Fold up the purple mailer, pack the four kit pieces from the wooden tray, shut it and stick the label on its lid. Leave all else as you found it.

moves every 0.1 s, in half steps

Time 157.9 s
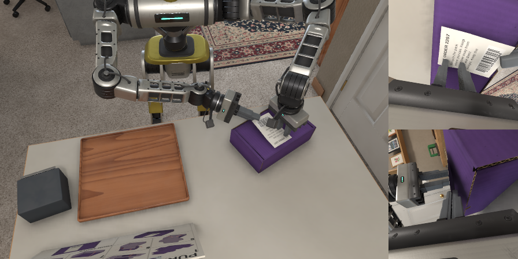C553 R548683391592519466482598507000e427656408 L566686381511599507445500584022e589618441

hold
R502496499499500498520
R502492499
R500494500
R497496500
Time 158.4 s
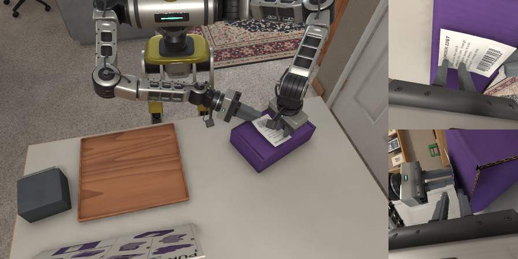C553 R548682392592519466483598506020e427656408 L566687381511599507445501584021e589619441

R484498502
R467498510
R455498517 L496500498
R451498518 L486482491
R452488516500498500540e455478497 L471474479
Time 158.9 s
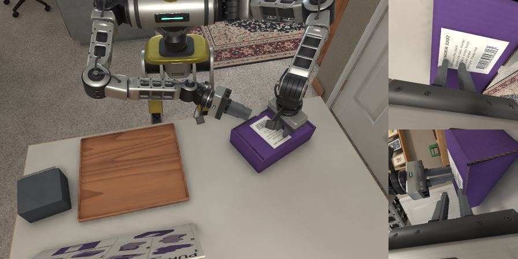C553 R539681394592519466483598506020e418655408 L565686380511599507445500584022e588618441

R455468514e456462495 L459482473
R458456511 L462508476
R460456510 L478528484
R463458511 L491528492
R466460511 L497514500
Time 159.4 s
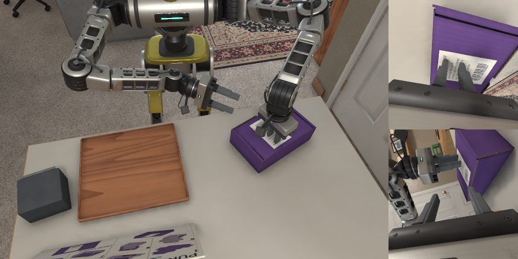C553 R528671398592519466483598506060e407645407 L558687375512599507445500584021e582618434

R475472507 L496500505
R488488501 L491482512
L484472525
L475480539
L471498545
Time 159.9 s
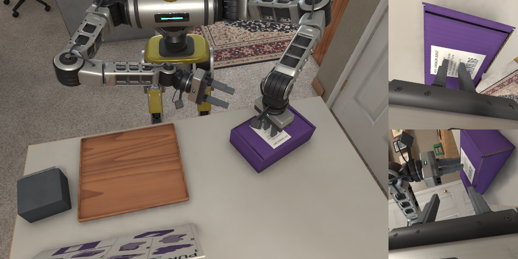C553 R524667399592518466483598506060e404641408 L554683380511599507445500584022e584616437

L473506543
L479514531e504492509
L488526517
R500500500 L495526506
L500514503
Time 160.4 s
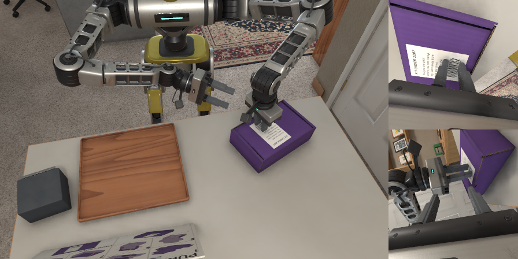C553 R524667399592519467483598506060e404641408 L550687387512599507445500584021e586616439

L506496505
L516478511
L529472518
L541486527
L539510525
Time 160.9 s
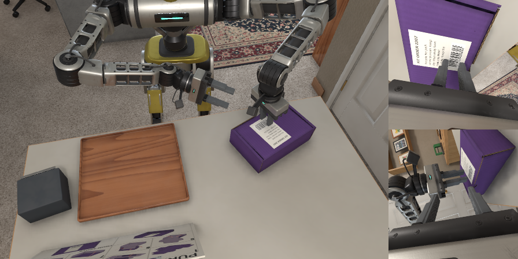C553 R524667399592518467483598506060e404641408 L555684391511599507445500584022e590616445

L524528515
L509528506
hold
L501488502e504510502
L501452502
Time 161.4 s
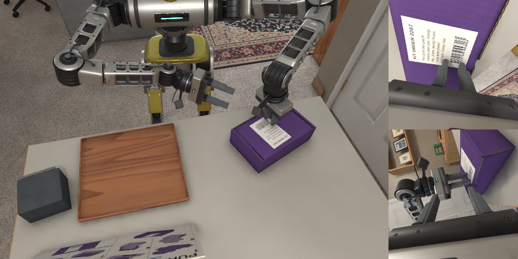C553 R524667399592518467483598506060e404641408 L558687393511599507445500584022e593619447

L500422500500498500538
L499410498
L500414500
L500416500
L500420500
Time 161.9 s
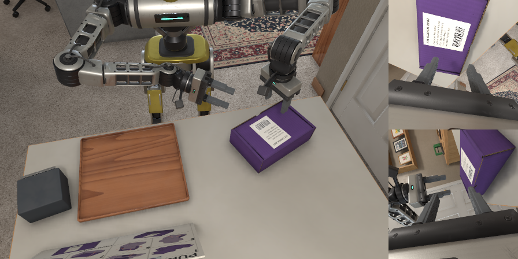C553 R525667399592518467483598506060e404641408 L559664393511599507444500583060e592613449

L500426500
L500446500
L500474500
hold
L500502500
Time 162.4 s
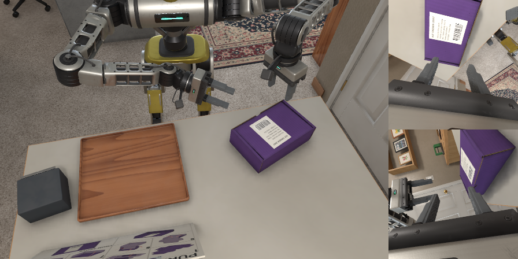C553 R525667399592519467483598506060e404641408 L558653393511599507445500583060e590610449

hold
hold
hold
hold
hold
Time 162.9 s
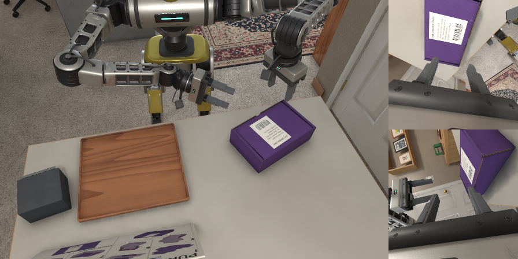C553 R525667399592519467483598506060e404641408 L558653393511599507445500583060e590610449

hold
hold
hold
hold
hold
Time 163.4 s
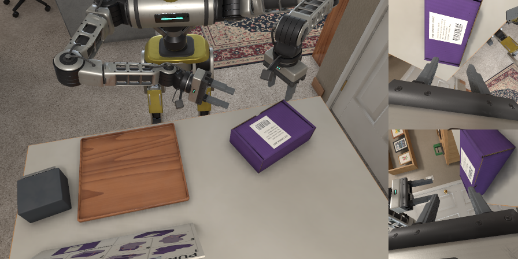C553 R525667399592519467483598506060e404641408 L558653393511599507445500583060e590610449

done
